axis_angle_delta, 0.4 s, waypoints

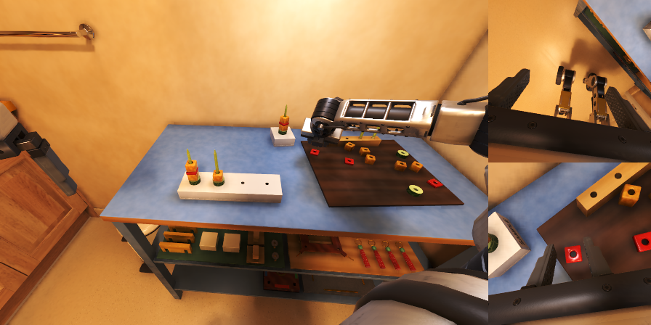R 497 -516 879, 38 -48 -79, -78 -62 0, 41. L 397 169 1054, 0 0 -100, 0 -100 0, 110. Camera 116 -38 1259, 68 -34 -65, -44 -90 0

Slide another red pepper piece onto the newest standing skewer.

right position: 0.0 0.0 -1.7; rotation: 0.00 0.00 -1.00 3.0; gripper: 3.6
left position: 0.0 0.0 0.0
